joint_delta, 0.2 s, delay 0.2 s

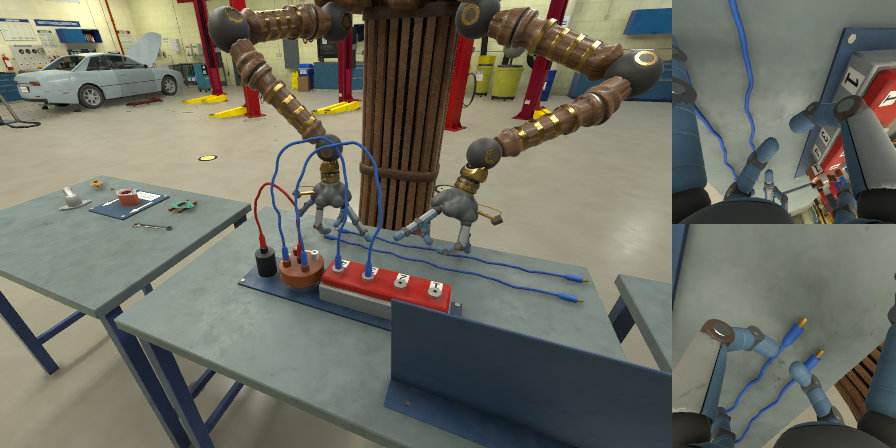R joints 21 90 -139 112 66 -45 -65, 500 -87 46, 0 1 -100, -97 24 0, 26, tips 0 -23 163, 146 0 157, 0 23 163, -145 0 159. L joints 72 74 -126 120 46 -46 -70, 554 250 86, 30 -28 -91, 70 72 1, 26, tips 0 23 163, 143 0 160, 0 -23 163, -145 0 159. Torso joints 534. Base. Camera 1316 283 592, -79 -34 -51, -39 92 -2

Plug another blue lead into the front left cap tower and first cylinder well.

R499489504492499487495499t500500501m500501500r497500497 L476650429403806642137499i504500496m500500500r497500497 B500500500
